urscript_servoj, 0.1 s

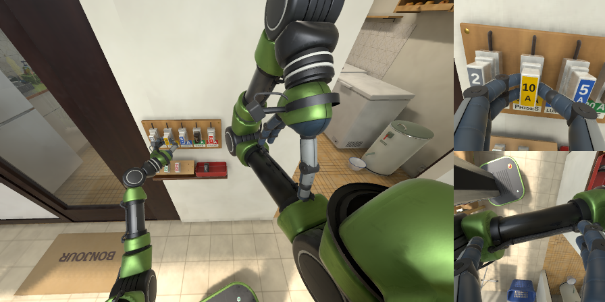R joints 4 78 131 -5 112 3, 258 -224 1312, 2 1 -100, 98 -19 1, 126, tips 0 -75 146, 12 74 147, -12 74 147. L joints -10 23 99 66 -57 39, 751 -11 1079, 94 -35 0, -35 -94 0, 15, tips 0 16 144, 12 -16 146, -12 -16 146. Torso joints 514. Base. Camera 111 -35 1530, 68 -31 -67, -41 -91 0
servoj([0.0762, 1.3669, 2.2879, -0.0899, 1.9490, 0.0454]) # right
rq_move(0) # right
set_thumb([0.000, -0.075, 0.146]) # right
set_index([0.012, 0.074, 0.147]) # right
set_middle([-0.012, 0.074, 0.147]) # right
servoj([-0.1791, 0.4033, 1.7338, 1.1521, -0.9971, 0.6889]) # left
rq_move(224) # left
set_thumb([0.000, 0.016, 0.144]) # left
set_index([0.012, -0.016, 0.146]) # left
set_middle([-0.012, -0.016, 0.146]) # left
set_torso([0.514])
set_base([0.000, 0.000, 0.0000])

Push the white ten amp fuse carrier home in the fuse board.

servoj([0.0772, 1.3645, 2.2861, -0.0895, 1.9523, 0.0443]) # right
servoj([-0.1848, 0.4300, 1.6895, 1.1570, -0.9854, 0.6733]) # left
rq_move(253) # left
set_thumb([0.000, -0.009, 0.131]) # left
set_index([0.012, 0.008, 0.135]) # left
set_middle([-0.012, 0.007, 0.136]) # left
set_base([0.000, 0.000, 0.0001])
